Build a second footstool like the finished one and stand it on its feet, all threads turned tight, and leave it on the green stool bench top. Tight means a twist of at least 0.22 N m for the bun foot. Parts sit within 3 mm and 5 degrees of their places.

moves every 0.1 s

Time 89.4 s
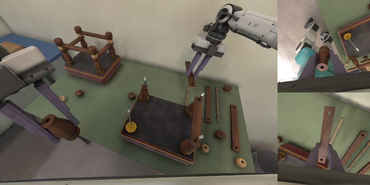C552 R566606356479597486597519486027e596536292 L456569271530592477562500579040e369521254

hold
hold
B500500499
B499500491
B498500478
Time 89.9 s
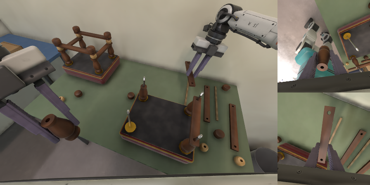C552 R566606356480597486597518486027e596536292 L456569271530592477562500579040e369521254

R502500499 B498500463
B497500451
L501500501 B496500441
R501499500 B495500433
B495501429
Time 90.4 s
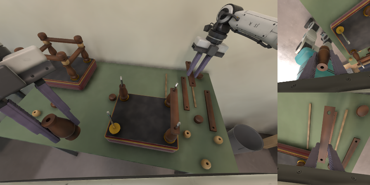C552 R567605356479597486597519485027e594536295 L456569271530592476562500578040e368521251

B494501428
B495500430
B495500436
B496500444
B497500455
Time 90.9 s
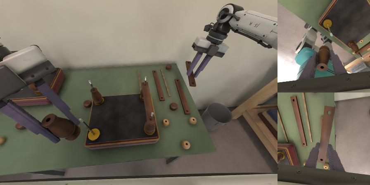C552 R566605356479597486597519485027e595536294 L456569271530592476562500578040e368521252

R499500500 B498500468
B499500482
R498500500
L499500499
hold
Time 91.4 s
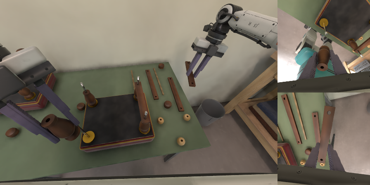C552 R566606356479597486597519486027e597536292 L456569271530592477562500579040e369521254

hold
hold
R499500492
R497500483
R496499471
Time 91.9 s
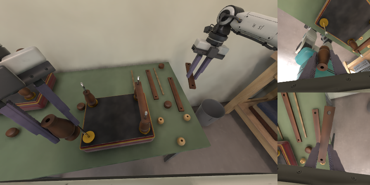C552 R565606351480597486597518486027e601535290 L456569271530592477562500579040e369521254

R495499463
R495500468
R496500478
R498500489
hold
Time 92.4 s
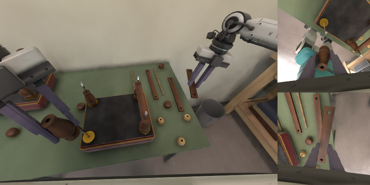C552 R563606339480597486597518485027e612535281 L456569271530592477562500579040e369521254

hold
hold
B500500499
B500500490
B500500473
B500500455
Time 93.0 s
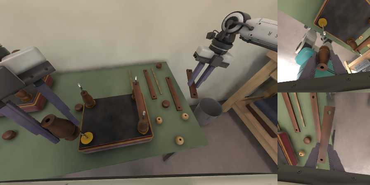C552 R563606339480597486597518486027e612535282 L456569271530592477562499579040e369521254

R502500500 B500500444
L501500500 B500500441
R500499499 B500500444
B500500455
B500500472
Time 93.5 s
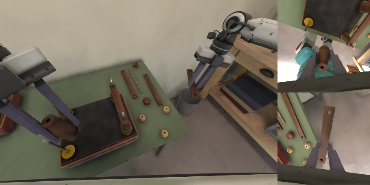C552 R564605338479597486597519485027e612535281 L456569271530592476562500578040e369521254

R499500501
R498500501
L499500500
hold
hold
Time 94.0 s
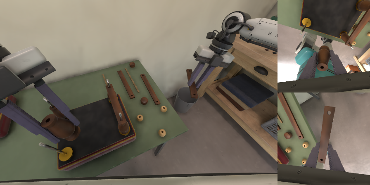C552 R563606339479597486597518486027e611535282 L456569271530592477562500579040e369521254

B501500502
B505500514
B510500530
R498500501 B513501541
B513501539
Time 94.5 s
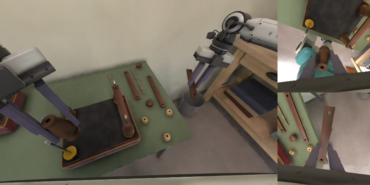C552 R563606339479597486597519486027e611535282 L456569271530592477562500579040e369521254

B509500526
hold
R503500499
hold
hold
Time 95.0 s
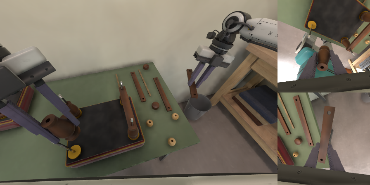C552 R563605339479597486597519485027e611535282 L456569271530592477562500579040e369521254

hold
hold
hold
R496500496
R492500492500499500500
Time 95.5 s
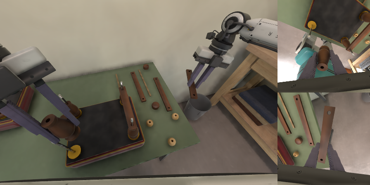C552 R563606338479597486597519485027e612535281 L456569271530592477562500579040e369521254

R491500490
R492500491500499500500
R496500495
hold
hold
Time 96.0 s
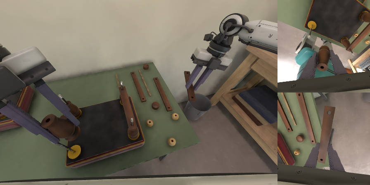C552 R560606335480597486597518487027e613535280 L456569271530592477562500579040e369521254

B500500495
B500500482
B500500464
R501500499 B500500449
B500500441
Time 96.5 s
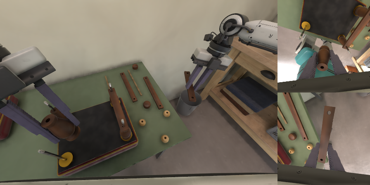C552 R560606334480597485597518487027e611535283 L456569271530592477562500578040e368521251

L501500500 B500500442
B500500450
B500500465
B500500483
R499499501
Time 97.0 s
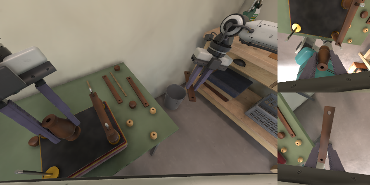C552 R560606334479597486597519487027e613535280 L456569271530592476562500578040e369521254

L498500500
R499500500 L499500500
hold
hold
hold
hold
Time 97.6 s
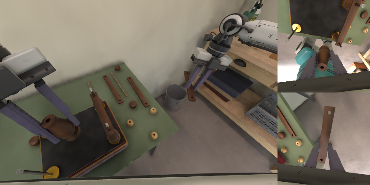C552 R559606334480597485597518487027e613535281 L456569271530592477562500579040e369521254

B500500505
B499500516
B498500529
R498499500 B497500541
B497500552
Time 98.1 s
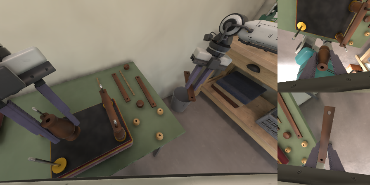C552 R559606334480597485597519487027e614535278 L456569271530592477562500579040e370521257

L499500499 B497500561
R499500501 B496500568
B495500573
B495499575
B496499574
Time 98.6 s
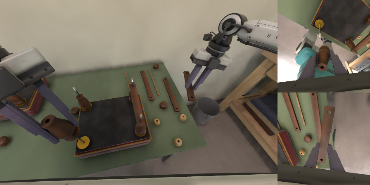C552 R559606335480597485597518487027e612535281 L456569270530592477562499579040e369521253

B496500572
B496500567
B497500560
B497500550
R501500500 B498500539
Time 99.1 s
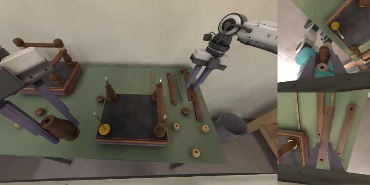C552 R559606335480597485597518487027e612535281 L456569270530592477562499579040e369521253

B498500527
R501500500 L501500501 B499500515
R502500499
hold
hold
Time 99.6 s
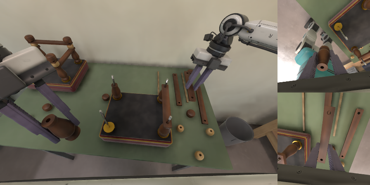C552 R559606334480597485597518487027e612535280 L456569271530592477562500579040e369521254

hold
hold
L501500505500500501500
L503500511500500503500
L505500521499500506500
L507501531500499509500
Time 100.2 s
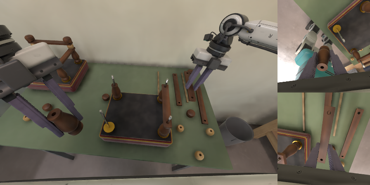C552 R559605334480597485597518487027e613535281 L457569276526594476562503578040e373519260

L509501535500499510500
L508500533500499509500
L506500524501500506500e521489519
L503500515501500504500
L501499507
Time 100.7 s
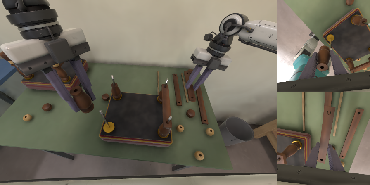C552 R559605334480597485597518487027e613535280 L460570290512596476560512579040e385513274

hold
hold
hold
L504502500
L508504499501500499500
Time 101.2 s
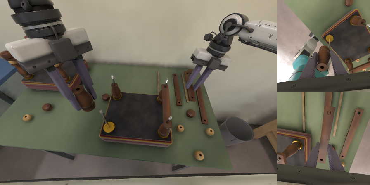C552 R559605334480597485597518487027e613535280 L462570291512596476560512579040e386513274

L512506499501500498500
L515508499501500497500
L514507499501500497500
L510505499
L504506499
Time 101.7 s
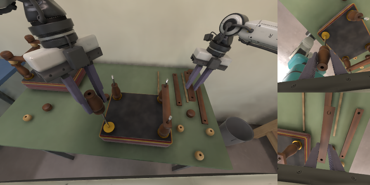C552 R559605334480597485597518487027e613535280 L468574290516596478560509579040e388514277

L500509500
L499511500
L499512500
L499512499
L499514499500500501500
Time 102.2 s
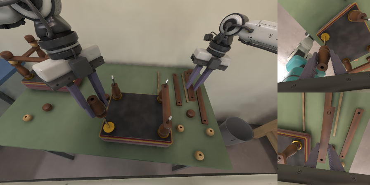C552 R559605334480597485597518487027e613535280 L468580290516596478560508579040e387517277

L500523500499500503500e505504506
L501534500498500504500e509507510
L500543500498500503500
L500549500
L500544500
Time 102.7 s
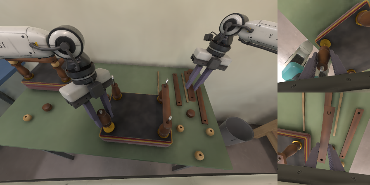C552 R559605334480597485597518487027e613535280 L468601290512596476560512579040e390524281

L500535500
L500523500
L500513500
L500505500
L500501500
hold
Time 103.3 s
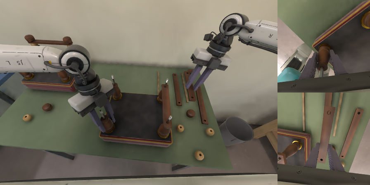C552 R559605334480597485597518487027e613535281 L468610291512596476560512579040e390529282

hold
L500501500500500500515
hold
hold
hold
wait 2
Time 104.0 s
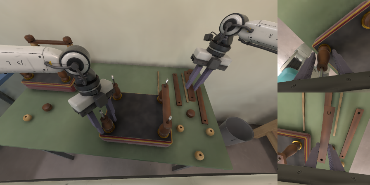C552 R559605334480597485597518487027e613535280 L468610290512596476560512579055e390530282

R498497499 L500495500
R493492498 L500489500
R485483495 L500476500e498487497
R476472491 L499462500e498479495
R468462488500499500500 L497449500
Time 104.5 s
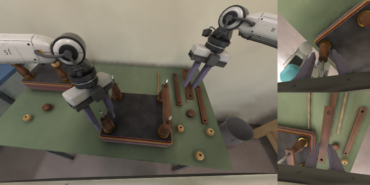C552 R553598332480597486597518487027e611532281 L468600291512596476560512579055e390524281

R463456486 L494442501
R458454484 L488448502500500500500
R455457483 L480462503
R451465482499499500500e475479514 L468481505500499500500
R445477480e471482515 L456500508501499499500e472507472
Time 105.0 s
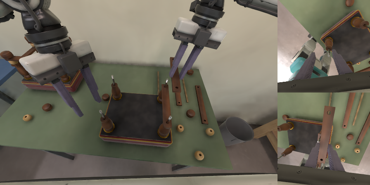C552 R530575323481597485598518488027e601522288 L459577292513596477559511580055e383517273

R441488479500499501500e468488516 L447514510501499499500e469514467
R439495478500499501500e465492516 L443522510501499499500e470519465
R440500478500499501500e460494516 L441526510501499499500e474520465
R439502478e458494514 L441527511502499499500
R443502479500499501500 L441527510
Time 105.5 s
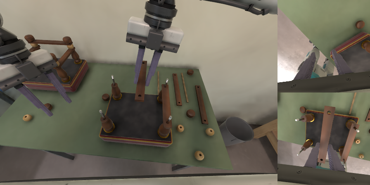C552 R500572312481597485598518490027e580516297 L431587297516596479558508581055e368526254

R449501481 L441527510502499500500
R460501486 L441527511502499500500
R474501491 L442527511502499500500
R486500495 L442527511501499499500
L442527511501499499500
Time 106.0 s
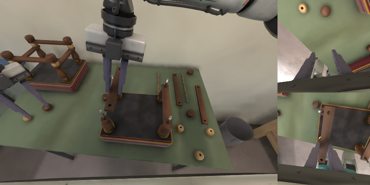C552 R478573304480597485598518490027e564515299 L395603303520596482556504582055e363533243

L442527511502499500500
L442528511502499500500
R500500500 L447529511502499500500e503503511
L456531509502499500500e504505515
L468528508e505505516
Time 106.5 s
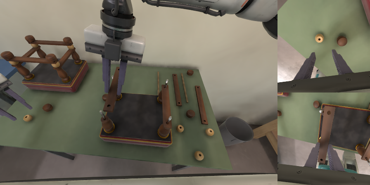C552 R478574304480597485598519490027e564516299 L366619308522596485555501584055e365537246

L481521506
L491511504
hold
L500501502
hold
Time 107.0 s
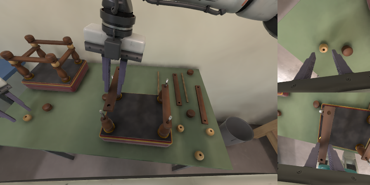C552 R478573304480597485598519490027e564515299 L360625309522597485555500584055e366538250

hold
hold
R496501500501500501500 L500504500
R492503501501500502500 L500509500
R486505501502500503500 L500517500
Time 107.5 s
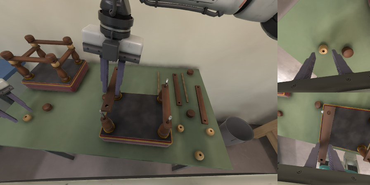C552 R475574304478597486597521491027e564516300 L360628309521597486555500584055e366539251

R482507502503500504500 L500521500
R484506501503500504500 L500518500501499500500
R489504501502500503500 L500512500
R495506500 L500506500
R499509499
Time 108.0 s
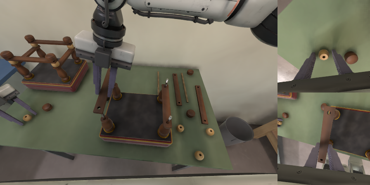C552 R469578305474596489596525492027e561518300 L360635309522597486554500584055e367541252

R501510499
R501511499
R501512499
R501512499e503501500
R501514499e498503501
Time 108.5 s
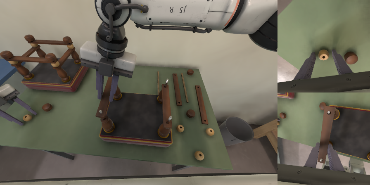C552 R469583304473596490596526491027e562520300 L360635309522597486554500584055e367541252

R501515499499499497500
R500519499496500495500
R500527500495501494500
R500529500496501495500
R502524500
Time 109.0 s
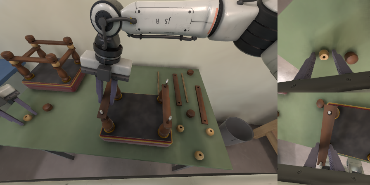C552 R468590305479597486598520492028e557523302 L360635310522597487554500584055e367542253

hold
hold
R504512500499501498500
hold
hold
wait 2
